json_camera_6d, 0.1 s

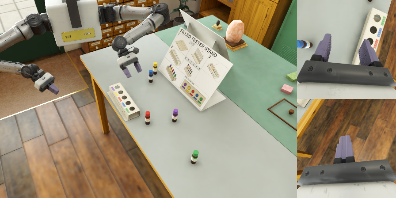R -506 -44 1320, 78 63 8, -45 64 -62, 0. L -79 -143 1314, 46 88 12, -76 46 -46, 63. Base. Camera 986, 1 -70 -72
{"right": {"position": [-0.506, -0.044, 1.320], "rotation": [0.439, -0.449, -0.778, -0.452, 0.638, -0.623], "gripper": 0.000}, "left": {"position": [-0.079, -0.143, 1.314], "rotation": [0.459, -0.121, -0.880, -0.762, 0.457, -0.460], "gripper": 0.063}, "base": [0.000, 0.000, 0.000]}

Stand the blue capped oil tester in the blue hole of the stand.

{"right": {"position": [-0.506, -0.044, 1.320], "rotation": [0.440, -0.449, -0.778, -0.452, 0.638, -0.624], "gripper": 0.000}, "left": {"position": [-0.039, -0.165, 1.338], "rotation": [0.511, -0.156, -0.845, -0.689, 0.513, -0.512], "gripper": 0.060}, "base": [0.000, 0.000, 0.000]}
